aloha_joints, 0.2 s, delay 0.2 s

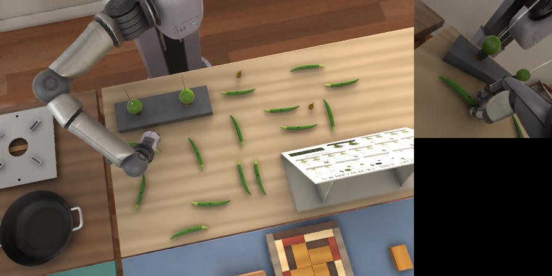R joints 111 73 47 99 -52 -87 -118, 339 -282 13, -8 -2 -100, -69 72 4, 8, tips 13 21 105, 20 41 105, 5 41 105, -8 34 54. Torso joints 710. Base. Camera 738 -259 1109, -28 13 -95, 51 86 -3
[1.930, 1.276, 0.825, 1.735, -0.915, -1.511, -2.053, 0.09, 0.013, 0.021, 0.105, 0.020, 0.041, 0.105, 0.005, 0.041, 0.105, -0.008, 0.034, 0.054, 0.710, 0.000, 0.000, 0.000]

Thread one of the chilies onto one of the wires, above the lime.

[2.002, 1.297, 0.845, 1.805, -0.902, -1.572, -1.983, 0.00, 0.014, 0.039, 0.100, 0.018, 0.035, 0.102, 0.005, 0.035, 0.102, -0.008, 0.034, 0.051, 0.710, 0.000, 0.000, 0.000]
